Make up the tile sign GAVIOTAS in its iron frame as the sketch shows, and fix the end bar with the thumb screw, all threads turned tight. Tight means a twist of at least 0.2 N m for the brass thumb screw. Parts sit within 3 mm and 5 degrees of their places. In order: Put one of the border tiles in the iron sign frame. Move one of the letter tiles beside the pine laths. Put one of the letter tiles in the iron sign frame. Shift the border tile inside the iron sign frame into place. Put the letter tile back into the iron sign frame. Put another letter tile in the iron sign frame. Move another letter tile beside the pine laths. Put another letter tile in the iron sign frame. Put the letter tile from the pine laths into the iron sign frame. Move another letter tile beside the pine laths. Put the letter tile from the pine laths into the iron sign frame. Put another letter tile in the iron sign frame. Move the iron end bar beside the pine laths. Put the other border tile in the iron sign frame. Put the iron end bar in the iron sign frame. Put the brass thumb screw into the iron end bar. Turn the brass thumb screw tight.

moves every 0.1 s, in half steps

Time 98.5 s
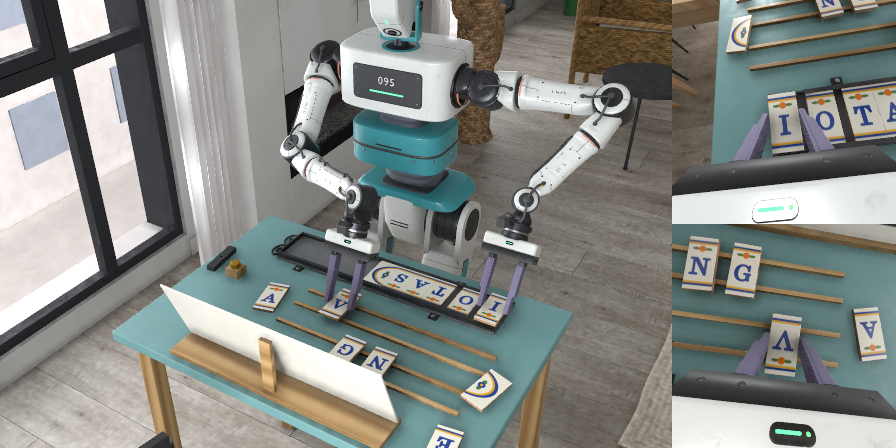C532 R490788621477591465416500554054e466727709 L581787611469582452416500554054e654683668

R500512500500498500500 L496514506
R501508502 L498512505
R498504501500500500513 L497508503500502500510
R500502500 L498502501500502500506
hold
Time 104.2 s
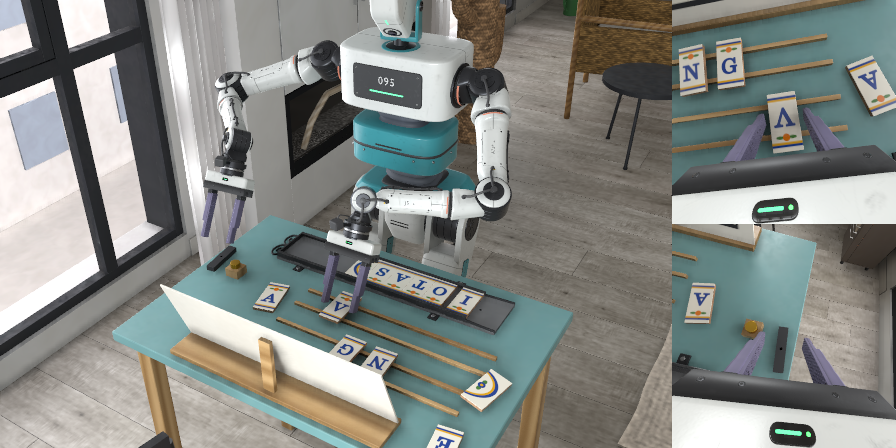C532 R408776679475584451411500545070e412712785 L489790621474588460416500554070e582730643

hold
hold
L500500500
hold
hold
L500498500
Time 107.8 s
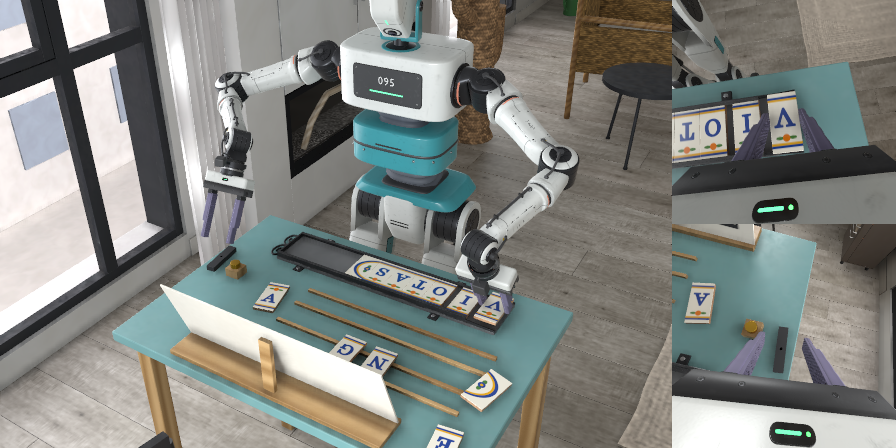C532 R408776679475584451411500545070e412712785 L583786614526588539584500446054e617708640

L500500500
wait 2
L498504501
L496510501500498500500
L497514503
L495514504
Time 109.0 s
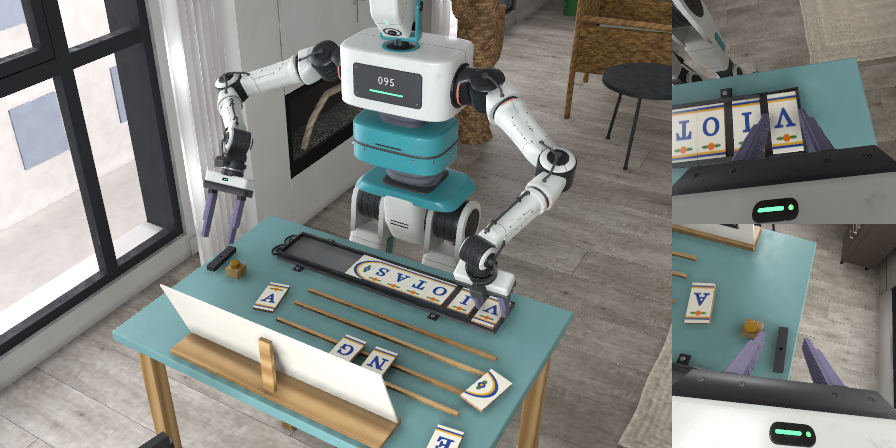C532 R408776679475584451411500545070e412712785 L582790615525588540584500446056e616710640

hold
hold
hold
L495498504
L486500509
L476500515
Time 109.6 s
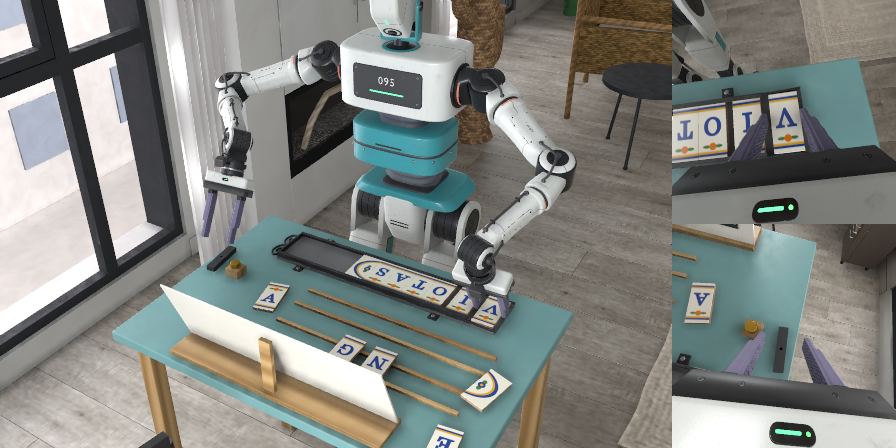C532 R408776679475584451411500545070e412712785 L581790616525588540584500446060e616710640

L469500520
L463500522e487498494
L457500527
L459500526
L463500522
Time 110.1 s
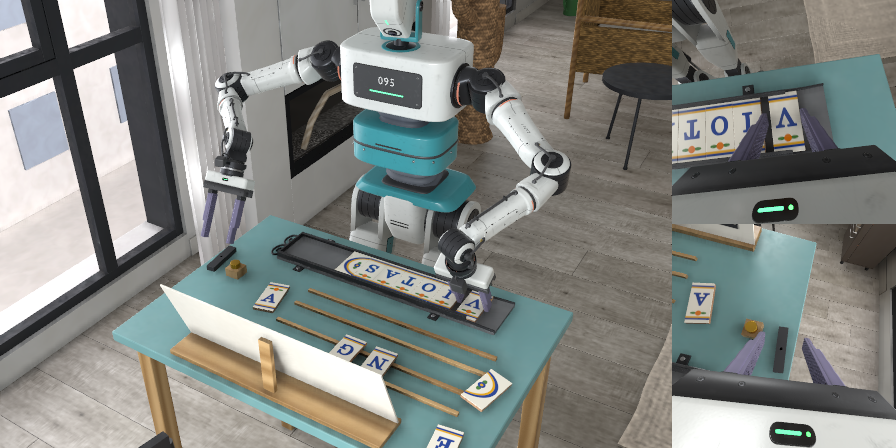C532 R408776679475584451411500545070e412712785 L571790623525588540584500446060e612711639

L472500517
L483500511
L491500505
hold
hold
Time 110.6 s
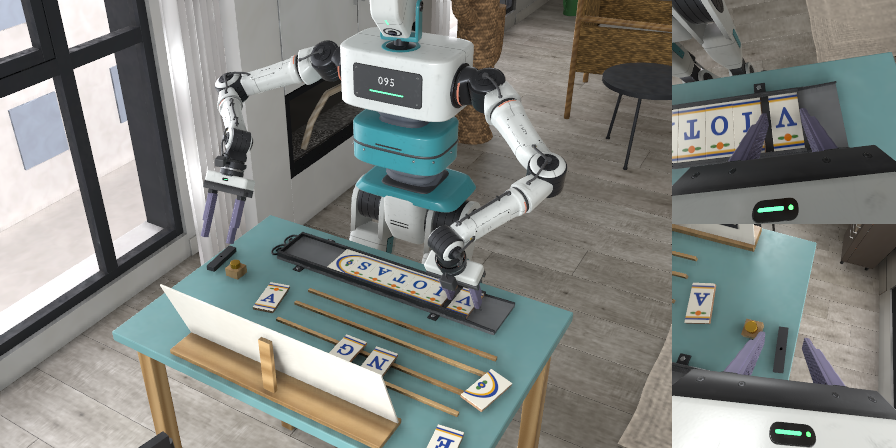C532 R408776679475584451411500545070e412712785 L567790625525588540584500446060e610712638

hold
L500486500
L496472501500498500500
L484456504500486500500
L468450506500472500510
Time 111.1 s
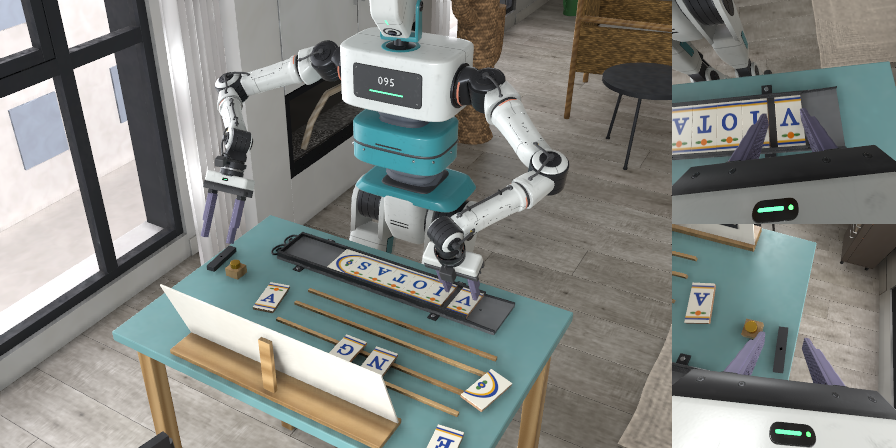C532 R408776679475584451411500545070e412712785 L564783626522588541588500453060e611710638

L442464511500452500500
L416484516500434500500
L408496517502426499500
L408498515500424500500e496508501
L408500515500424500500e503506503
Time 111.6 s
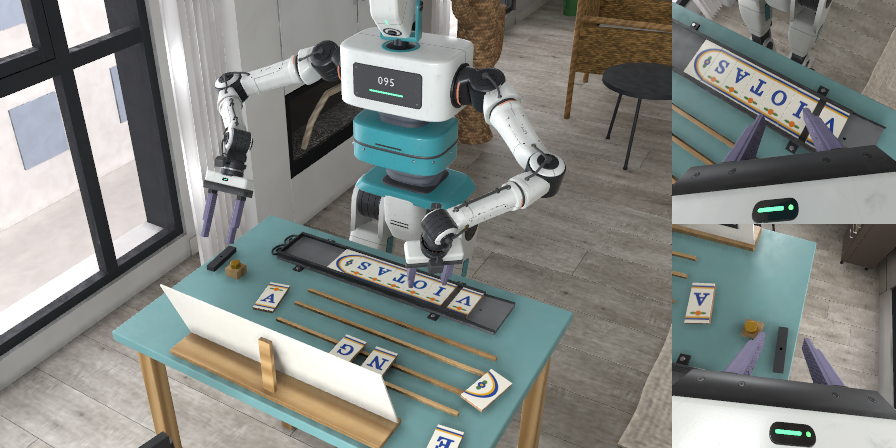C532 R408776679475584451411500545070e412712785 L541779630493589546599499515070e609711638

L407500514501424502500e508508505
L407500514501424502500
L411500512500424500500
L409500513498426501500
L409502513498426501500
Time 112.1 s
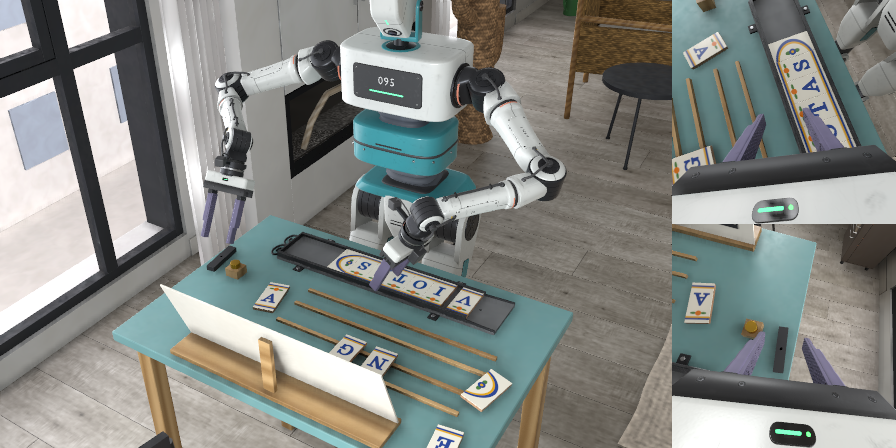C532 R408776679475584451411500545070e412712785 L518779633467589533569500572070e610714639

L410500510501424502500
L410500510501424502500
L411500512500424500500
L411500512500424500500
L412500511500424500500
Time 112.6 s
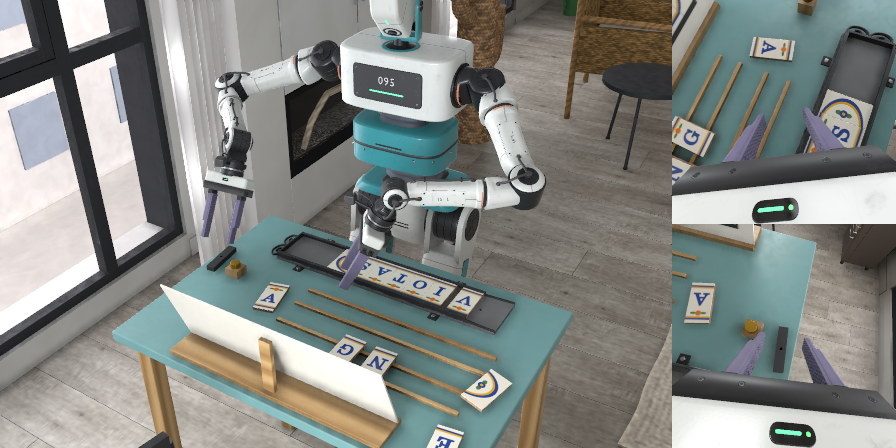C532 R408776679475584452411500545070e412712785 L493779637454589502505500600070e599720639

L414500511500424500500
L414500509500424500500e388528514
L414500509498424501500e375524525
L414498511498424501500e365518540
L419498511500424500500e362510554
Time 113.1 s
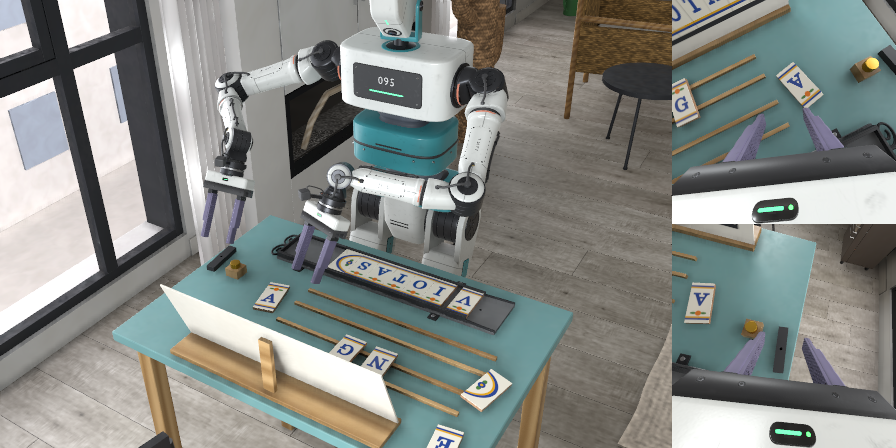C532 R408776679475584452411500545070e412712785 L466779640466589469432500573070e566727645

L427500510500432500500e375500560
L437500509498444501500
L452500507498456501500
L465502504498466501500
L479504501500478500500
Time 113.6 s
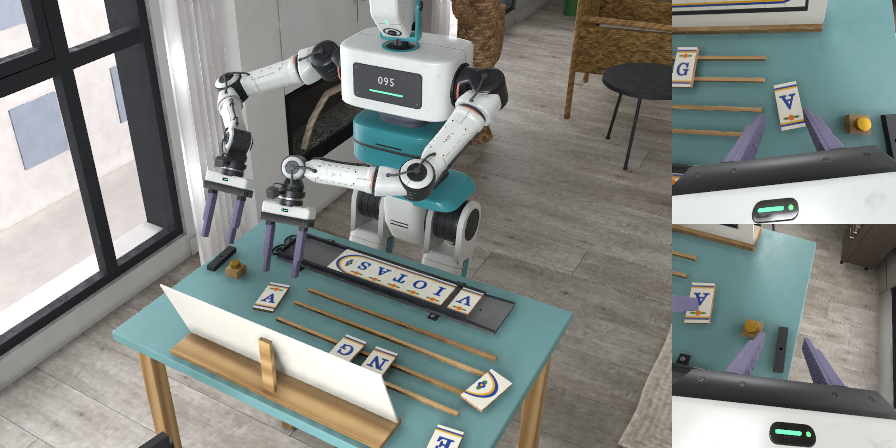C532 R408776679475584452411500545070e412712785 L452779643483588456407501536070e539725661

L490504502501488502500
hold
L500502500500500500500
hold
hold
B501500500
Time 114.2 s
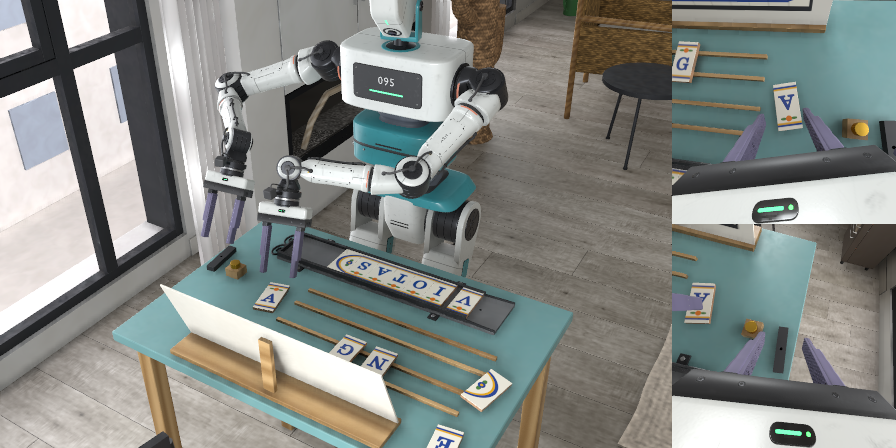C532 R408776679475584451411500545070e412712785 L451780643485588456406500533070e536724663

B509500500
B521500500
B527500500
B521500500
hold
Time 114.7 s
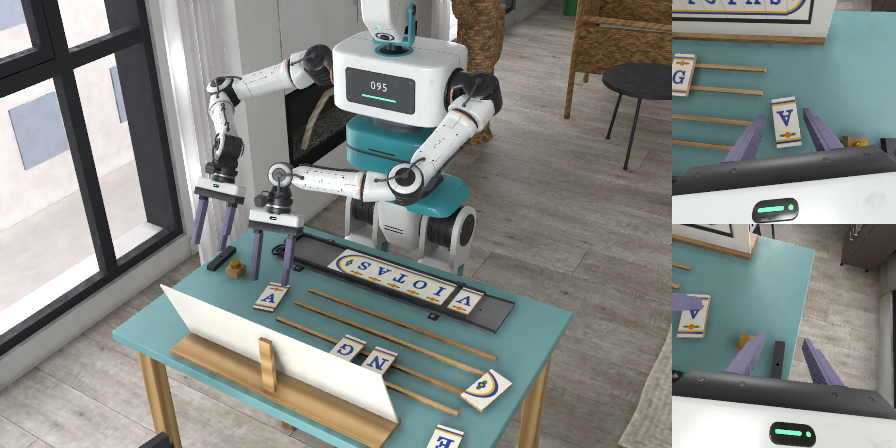C532 R403776671475584452411500545070e407712777 L446780635485589456406500533070e531724655

R503494503498500501500
hold
R500502500
hold
hold
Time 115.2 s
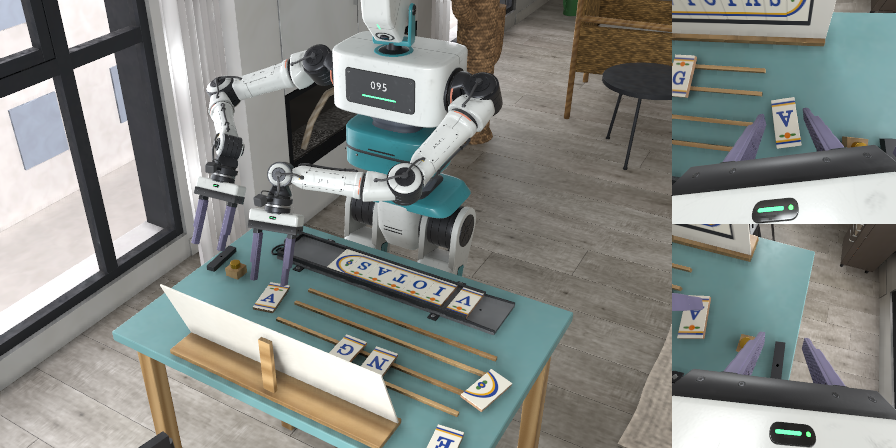C532 R403776671475584451411500545070e407712778 L446780635484588456406500533070e531724655

hold
hold
L500512500
L500526500
L501536502
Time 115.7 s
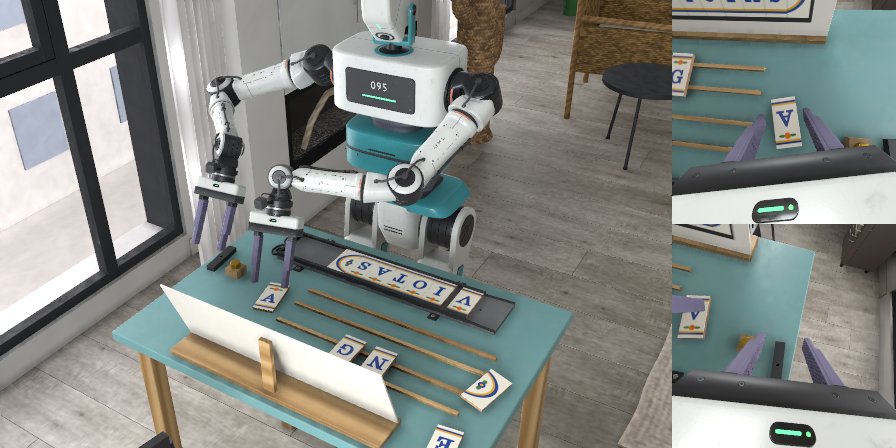C532 R403776671475584451411500545070e407712778 L446783635485588456406500533070e531725655

L501542502
L500538500
L500528500
L500518500
L500510500500500500475
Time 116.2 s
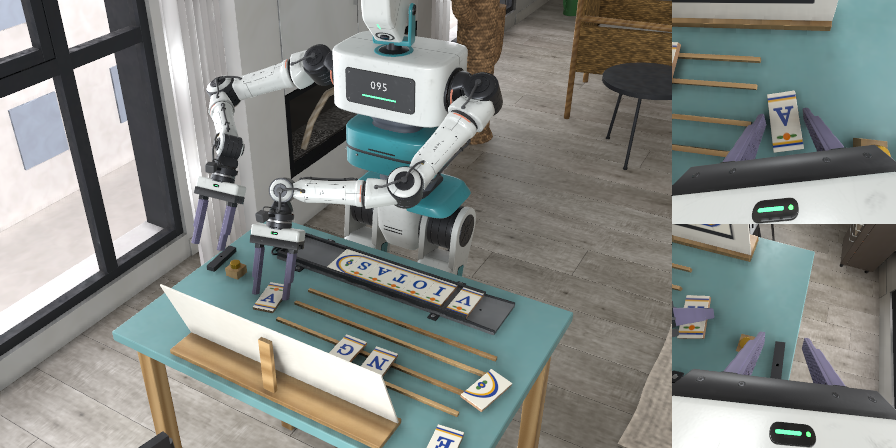C532 R403776671475584451411500545070e407712778 L446791635485588456406500533070e532728658

L500504500
hold
hold
hold
hold
hold
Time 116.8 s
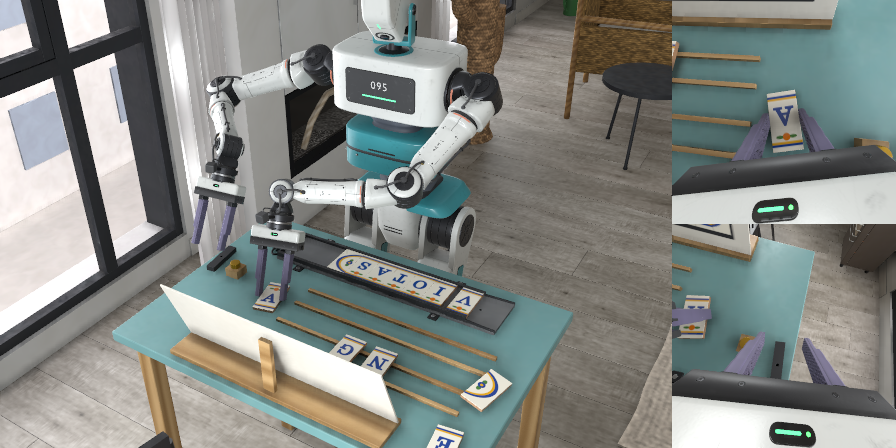C532 R403776671475584451411500545070e407712778 L446792635485588456406500533054e532728658

L500488500
L502470499
L511452496500508500500
L523442493500520500500
L550456486500540500500e580500429
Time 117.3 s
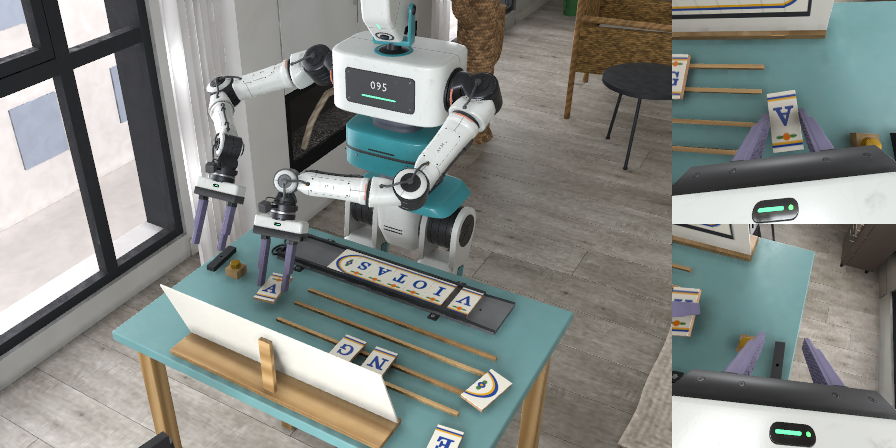C532 R403776671475584451411500545070e407712778 L449782634481588457408500540054e536727652

L577476482500558500500e622504416
L593490480500568500500e648502421
L597498481501574497500
L597502481501576497500
L597502481502576499500
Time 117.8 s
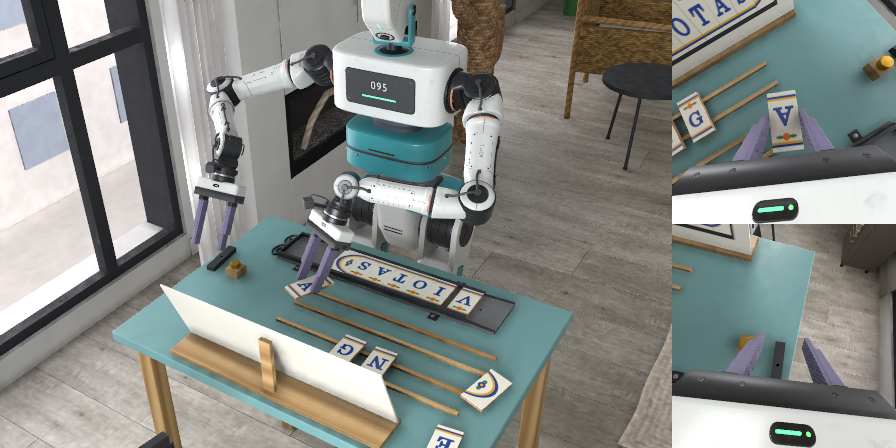C532 R403776671475584451411500545070e407712778 L473779629459588477451500587054e575726633

L599500480502576499500
L601500479500576500500
L599498480500576500500
L599498480500574500500
L602500477500576500500
